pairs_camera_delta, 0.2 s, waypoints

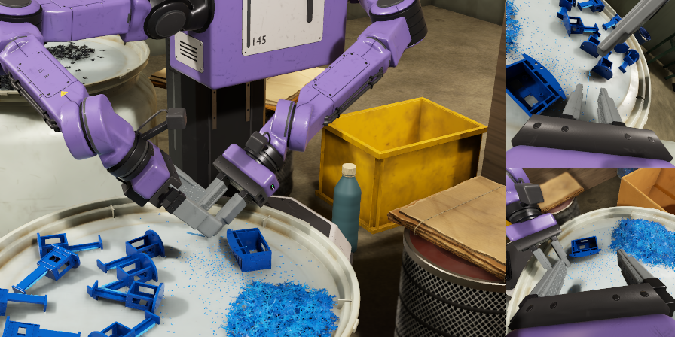R -75 59 1229, 69 55 47, 26 42 -87, 94. L -75 81 1341, -67 73 -17, -72 -56 42, 30. Camera 1229, 1 -90 -43

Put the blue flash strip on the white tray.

R: position x=+0 y=+0 z=+0 rotation rx=-0.6 ry=-0.2 rz=-0.3 | L: position x=+10 y=-22 z=+1 rotation rx=+0.1 ry=-0.2 rz=+0.2
